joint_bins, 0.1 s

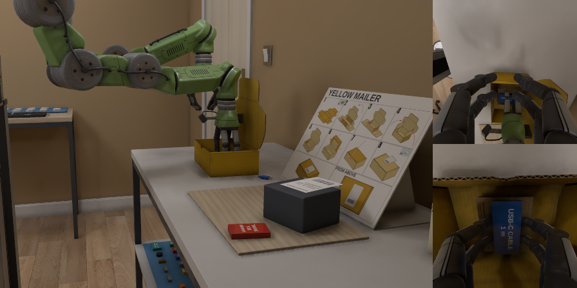R joints -21 24 52 17 37 -113 -30, 593 -1 820, 0 0 -100, 4 100 0, 48, tips 18 -28 146, 18 36 146, -18 35 146, -18 -28 146. L joints -1 8 83 23 67 -150 -115, 566 171 962, 0 -9 -100, 100 0 0, 28, tips 19 22 146, 18 -22 146, -18 -22 146, -18 22 147. Torso joints 666. Base. Camera 159 -1356 1123, 28 94 -18, 96 -28 0

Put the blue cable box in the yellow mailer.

128 128 128 128 128 128 128 126 128 125 128 128 130 128 128 131 128 128 124 128 128 128 128 128 128 128 128 56 128 128 128 128 128 128 128 128 128 128 128 128 128 128 128 128
